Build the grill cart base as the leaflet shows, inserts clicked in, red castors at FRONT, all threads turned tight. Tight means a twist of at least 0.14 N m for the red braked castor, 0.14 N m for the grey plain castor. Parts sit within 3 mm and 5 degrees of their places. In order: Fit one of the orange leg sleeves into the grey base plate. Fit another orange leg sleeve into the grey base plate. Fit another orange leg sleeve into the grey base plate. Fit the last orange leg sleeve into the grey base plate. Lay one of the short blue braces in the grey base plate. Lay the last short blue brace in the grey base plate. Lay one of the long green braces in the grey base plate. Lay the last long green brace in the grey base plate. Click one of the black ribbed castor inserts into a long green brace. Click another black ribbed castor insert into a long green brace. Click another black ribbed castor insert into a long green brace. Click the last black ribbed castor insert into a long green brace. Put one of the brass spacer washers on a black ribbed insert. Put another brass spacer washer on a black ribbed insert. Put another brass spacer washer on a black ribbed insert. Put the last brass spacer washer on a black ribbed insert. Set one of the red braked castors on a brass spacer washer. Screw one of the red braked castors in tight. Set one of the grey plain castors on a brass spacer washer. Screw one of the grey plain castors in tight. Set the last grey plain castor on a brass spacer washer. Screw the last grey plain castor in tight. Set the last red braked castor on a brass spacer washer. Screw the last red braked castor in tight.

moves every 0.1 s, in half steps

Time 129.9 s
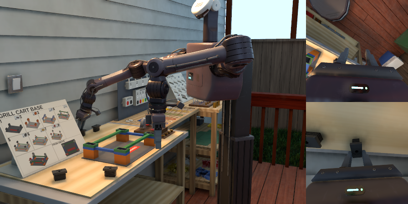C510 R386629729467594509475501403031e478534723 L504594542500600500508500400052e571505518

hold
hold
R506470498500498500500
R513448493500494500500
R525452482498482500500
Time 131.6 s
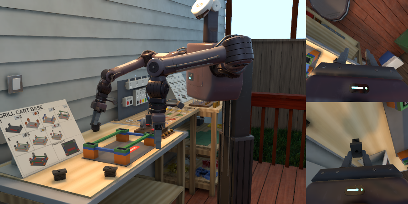C510 R414613704471594481557500418031e496521751 L504594542500600500508500400052e571505518

R544484465500464498500
R545484463500462500500e504488504
R545486463500462500500
R544486465500464500500
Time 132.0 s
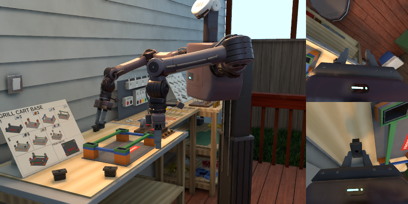C510 R423609696478594473578500437031e498519753 L504594542500600500508500400052e571505518

R546486467500464500500
R546488469500464500500
R548490471500464500500
R552490473498462500500
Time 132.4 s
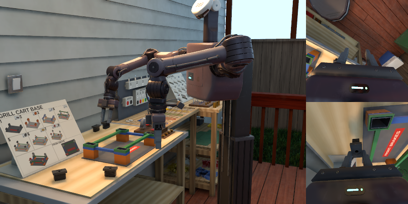C510 R432607690485594469591500458031e499518754 L504594542500600500508500400052e571505518

R552492477498464498500
R553494482500464498500
R555496486500462500500
R559498488500462500500
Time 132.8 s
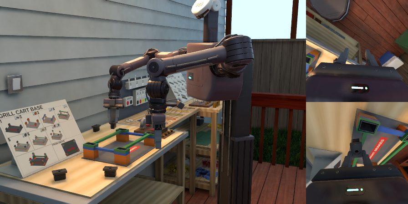C510 R445606685497594466599500490031e501518756 L504594542500600500508500400052e571505518

R559498490500464500500
R559498490500464500500
R559498490500464500500
R559498492500464500500
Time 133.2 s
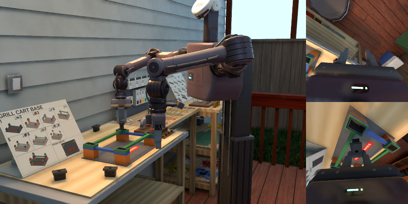C510 R457606682506594466598500518031e503519757 L504594542500600500508500400052e571505518

R559498492500462498500e496494496
R557500492500462498500e492494495
R557498490500464500500e494496496
R559498492500464500500e494496496
